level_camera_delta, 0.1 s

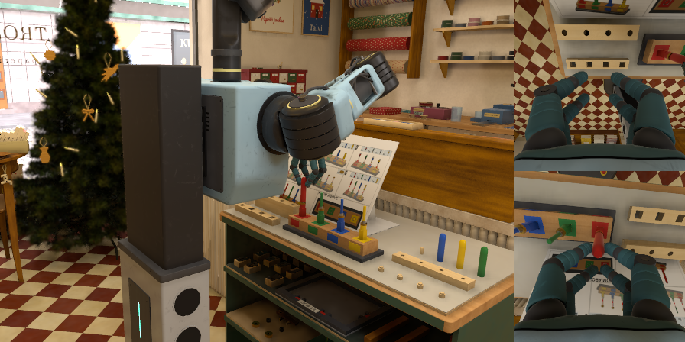R 154 323 1275, 0 100 -1, -68 0 73, 14, tips 18 -16 131, 19 14 131, -19 9 130, -19 -10 130. L 19 287 1378, 0 100 -1, 61 -1 -79, 30, tips 18 23 131, 19 -23 131, -19 -23 131, -19 23 131. Base. Camera 481, 0 23 97, 100 -1 0

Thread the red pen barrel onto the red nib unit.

R498500502501473500511t500494500i500507500m500510501r500492501 L500500500500500500499t500501500i500500500m500500500r500500500
